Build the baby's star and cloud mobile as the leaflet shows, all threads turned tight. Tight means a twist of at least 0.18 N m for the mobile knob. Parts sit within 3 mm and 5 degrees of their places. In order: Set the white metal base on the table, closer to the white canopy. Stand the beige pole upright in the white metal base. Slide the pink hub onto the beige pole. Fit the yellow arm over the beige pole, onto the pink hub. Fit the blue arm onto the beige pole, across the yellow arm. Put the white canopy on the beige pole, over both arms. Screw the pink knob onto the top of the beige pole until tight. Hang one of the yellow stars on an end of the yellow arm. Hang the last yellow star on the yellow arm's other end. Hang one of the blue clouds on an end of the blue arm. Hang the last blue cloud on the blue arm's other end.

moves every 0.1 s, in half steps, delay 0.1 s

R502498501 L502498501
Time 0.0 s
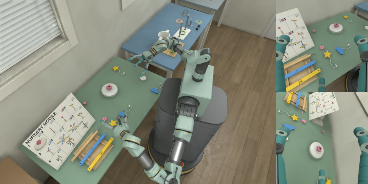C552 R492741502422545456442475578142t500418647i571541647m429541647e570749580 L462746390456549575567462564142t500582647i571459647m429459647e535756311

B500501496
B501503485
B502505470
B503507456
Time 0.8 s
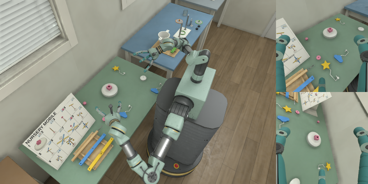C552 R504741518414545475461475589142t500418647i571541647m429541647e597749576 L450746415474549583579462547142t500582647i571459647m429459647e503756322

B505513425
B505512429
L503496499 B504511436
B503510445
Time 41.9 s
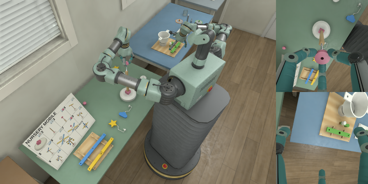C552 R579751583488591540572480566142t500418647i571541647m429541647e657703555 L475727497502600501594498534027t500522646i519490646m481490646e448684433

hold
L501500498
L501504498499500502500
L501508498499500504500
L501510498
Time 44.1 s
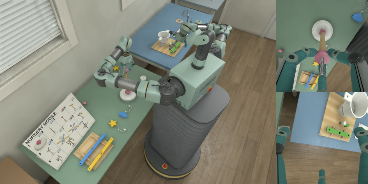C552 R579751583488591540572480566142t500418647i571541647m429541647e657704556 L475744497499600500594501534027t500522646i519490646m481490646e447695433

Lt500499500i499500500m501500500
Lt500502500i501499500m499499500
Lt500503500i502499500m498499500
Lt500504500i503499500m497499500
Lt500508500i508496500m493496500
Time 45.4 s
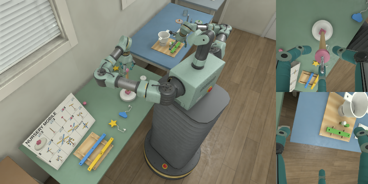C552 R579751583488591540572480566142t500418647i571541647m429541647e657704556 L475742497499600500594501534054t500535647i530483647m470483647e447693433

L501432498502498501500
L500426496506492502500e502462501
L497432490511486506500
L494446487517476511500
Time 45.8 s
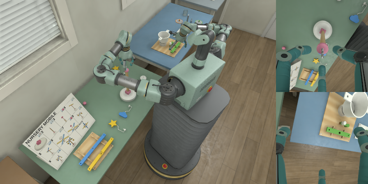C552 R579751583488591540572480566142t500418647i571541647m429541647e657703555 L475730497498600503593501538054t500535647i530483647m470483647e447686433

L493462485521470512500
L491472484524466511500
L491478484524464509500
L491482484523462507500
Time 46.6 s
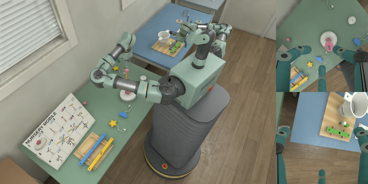C552 R579751583488591540572480566142t500418647i571541647m429541647e657703555 L471722492482595525566493575054t500535647i530482647m470483647e444687423

L488492481522460499500
L487490478522462499500e494504470
L486488480520468499500
L488488481515476499500
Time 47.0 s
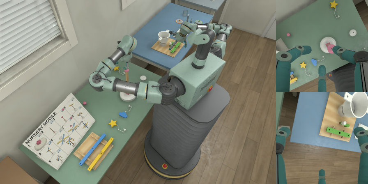C552 R579751583488591540572480566142t500418647i571541647m429541647e657703556 L469721490476592531550484585054t500535647i530482647m470483647e443689418

L492488486509486499500
L495492490504492500500
hold
hold
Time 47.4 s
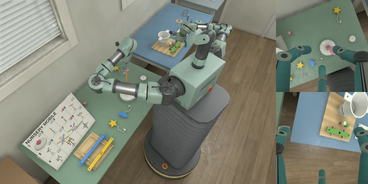C552 R579751583488591540572480566142t500418647i571541647m429541647e657703555 L468720488474591533544480588054t500535647i530482647m470483647e443689416

L501498498
hold
B500502505
B499509518
B497519536
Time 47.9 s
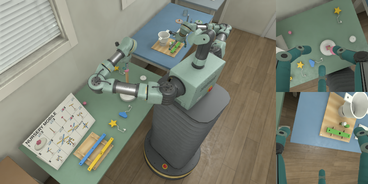C552 R576751583486591540571481568142t500418647i571541647m429541647e653703556 L467720486473591532542481589054t500535647i530482647m470483647e442689412

B495527551
B494531560
B494531560
B495527552
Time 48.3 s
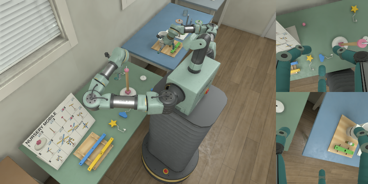C552 R543750568481591538558480579142t500418647i571541647m429541647e624703556 L450720454469591528527480594054t500535647i530482647m470483647e440689378

B496519537
B498509519
hold
hold
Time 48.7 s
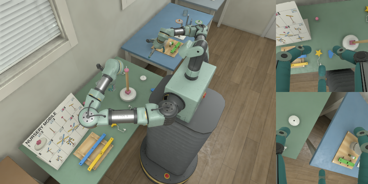C552 R531751561478591536553480582142t500418647i571541647m429541647e613703555 L447720441467591526520480596054t500535647i530482647m470483647e441688366

hold
hold
hold
hold
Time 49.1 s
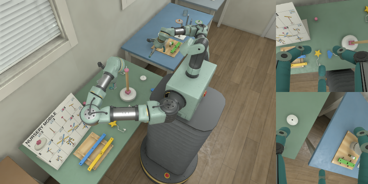C552 R531751562478591536553480582142t500418647i571541647m429541647e613703555 L447720442467591525520480596054t500535647i530482647m470483647e441689366

hold
hold
hold
hold
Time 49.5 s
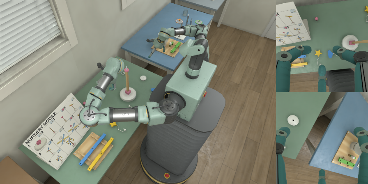C552 R531751562478591536553480582142t500418647i571541647m429541647e613703555 L447720442467591526520480596054t500535647i530482647m470483647e441689366

hold
hold
L491490490501498498500t500498499i498501499m502501499
L479482482501494498500t500493498i492505498m508504498
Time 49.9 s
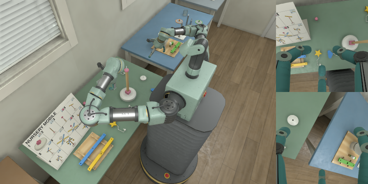C552 R531751562478591536553480582142t500418647i571541647m429541647e613703555 L446719442467591525519480596052t500534647i529483646m471483646e441689366

L454486464504482495500t500496499i497502499m503502499
L430502446505472491500t500492498i491505497m509505497
L415528430507462492500t500502501i503498501m498499501
L412548422507456494500
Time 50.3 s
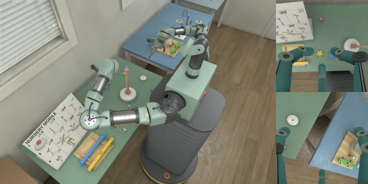C552 R531751562478591536553480582142t500418647i571541647m429541647e613703555 L436720435467592523505477597038t500528645i523487645m477487644e443690356

L417564418507454498500i505497502m495497502
L424572418506452500500
L434576420506452502500
L440578420508452501500
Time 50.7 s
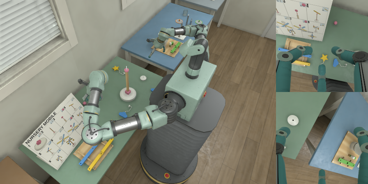C552 R531751562478591536553480582142t500418647i571541647m429541647e613703555 L421734419462591516474473593048t500532647i528484646m472484646e447698343

L448578421508454501500
L455578421511454500500
L463578422511454498500
L469578424511454498500
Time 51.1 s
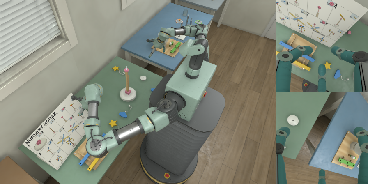C552 R531751562478591536553480582142t500418647i571541647m429541647e613703555 L413748405459591511449468580048t500532647i528484646m472484646e452706333

L475576424511454498500
L480574427513454499500e533532457
L488572429513454499500e534532459
L494570431513454499500e534526461
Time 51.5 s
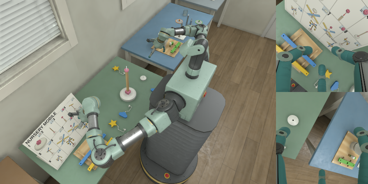C552 R531751562478591536553480582142t500418647i571541647m429541647e613703555 L409761393458591506429463560049t500532647i528484646m472484646e458711324

L499566434513454499500
L503566435513454499500
L509564437514456497500
L512562438515456495500
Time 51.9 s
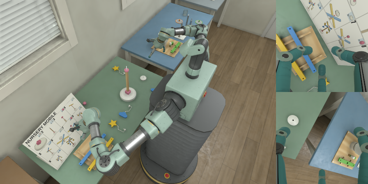C552 R531751562478591536553480582142t500418647i571541647m429541647e613703555 L409772383458591502417461539049t500532647i528484646m472484646e464713318

L515558442514456490500
L517556444514456486500
L519552449513458481500
L520548452512460479500
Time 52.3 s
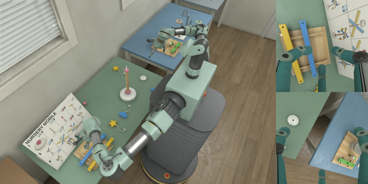C552 R531751562478591536553480582142t500418647i571541647m429541647e613703555 L412782373465594500407465512049t500532647i528484646m472484646e468713313

L523544455509462476500
L524542458507462475500
L525540462506462472500
L526538465504462472500
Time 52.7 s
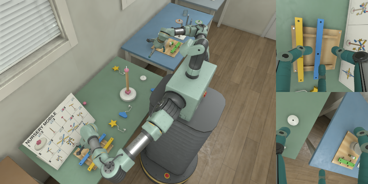C552 R531751562478591536553480582142t500418647i571541647m429541647e613703555 L416790365479598499403479488049t500532647i528484646m472484646e470714312

L525536467503462469500
L526536469500464470500
L526538471498464471500
L527540474496466475500
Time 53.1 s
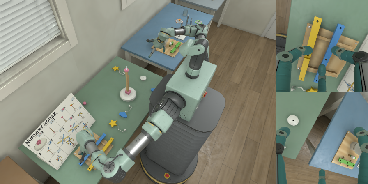C552 R531751562478591536553480582142t500418647i571541647m429541647e613703555 L422798359500600497407499464049t500532647i528484646m472484646e469717314

L523538479496470482500
L518532485498480489500
L512520492498488495500
hold
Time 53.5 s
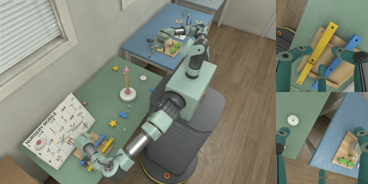C552 R531751562478591536553480582142t500418647i571541647m429541647e613703555 L424804357507600496412505453049t500532647i528484646m472484646e469720315

hold
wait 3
L501496503
hold
hold
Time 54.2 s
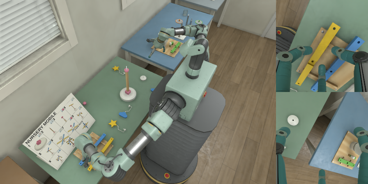C552 R531751562478591536553480582142t500418647i571541647m429541647e613703555 L424804357508600495412504453049t500532647i528484646m472484646e469721315

hold
L502502501
L502508501
L503518499
L503526499
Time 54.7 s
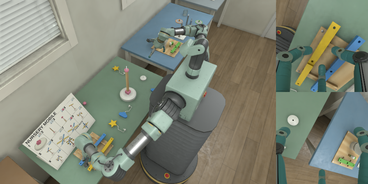C552 R531751562478591536553480582142t500418647i571541647m429541647e613703555 L424805358508600495412504453049t500532647i528484646m472484646e469722316

L503532499
L504534500
L503528499
L503518499
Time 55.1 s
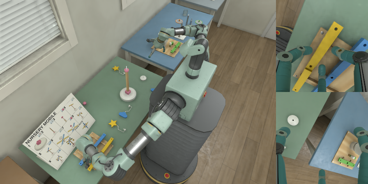C552 R531751562478591536553480582142t500418647i571541647m429541647e613703555 L425811357508600495412505453049t500532647i528484646m472484646e469725317

hold
L503502499
hold
L502498501502502501500
hold
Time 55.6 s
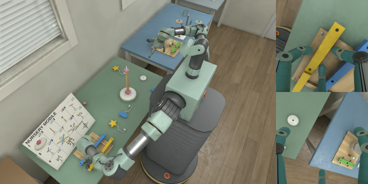C552 R531751562478591536553480582142t500418647i571541647m429541647e613703555 L425813357508600495412504453049t500532647i528484646m472484646e469726318

hold
Li495503501
Li496502501
Li494504500
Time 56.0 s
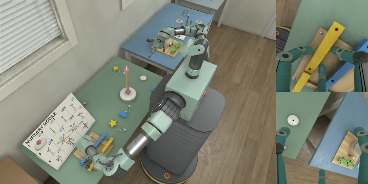C552 R531751562478591536553480582142t500418647i571541647m429541647e613703555 L425813357507600496412505454046t500532647i525485647m472484646e469726317

Li493504498
Li493504498
Li493504498
Li494504499
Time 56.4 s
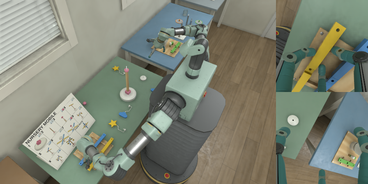C552 R531751562478591536553480582142t500418647i571541647m429541647e613703555 L425813357507600496412505454042t500532647i519489646m472484646e469726317

Li494503499
Li494504498
Li493504498
Lm501499500
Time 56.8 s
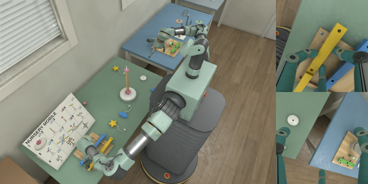C552 R531751562478591536553480582142t500418647i571541647m429541647e613703555 L425813357507600496412505454040t500533647i516491646m471484646e469726317

hold
Li495503498
hold
L503492499
L503482499
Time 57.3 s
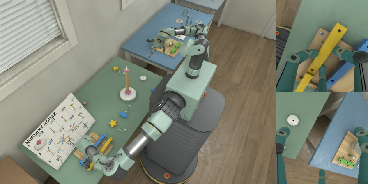C552 R531751562478591536553480582142t500418647i571541647m429541647e613703555 L425813357507600496412505454040t500533647i515491646m471485647e469726317

L502456501
L502430505499500502500
L504404518500500504500
L509390533500500511500
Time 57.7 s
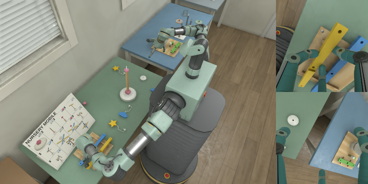C552 R531751562478591536553480582142t500418647i571541647m429541647e613703555 L425803358506600496412504454039t500533647i514492646m471484647e469720315

L513382552501502520500
L517384564501502530500i498501499
L521390576503502537500
L524396584506504541500
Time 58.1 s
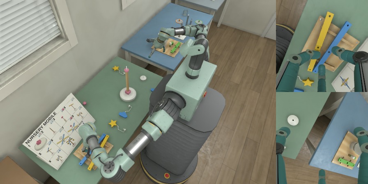C552 R531751562478591536553480582142t500418647i571541647m429541647e613703555 L427783369490599496412490455036t500533647i510494644m472483647e469712312

L527400589509504540500
L527402593511504538500
L528406596513504533500
L528410596515504527500
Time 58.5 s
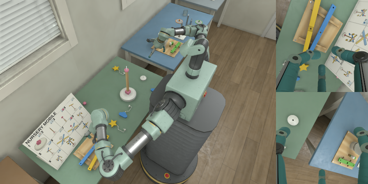C552 R531751562478591536553480582142t500418647i571541647m429541647e613703555 L430766385468595502415472455035t500533647i510494644m472483647e466712315

L529414599515504518500
L531416601515504512500e441504583
L532418604514504503500e435482589
L534420604513504499500e434458591
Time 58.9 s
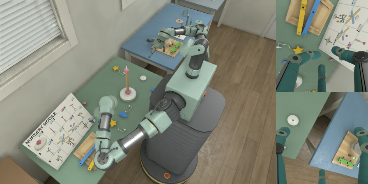C552 R531751562478591536553480582142t500418647i571541647m429541647e613703555 L435752403459591511417468455035t500533647i510494644m472483647e457713328

L536422605512504496500e437444600
L537424606512506496500e444442603
L539428608513506494500e452442606
L539430608513506494500e461448611
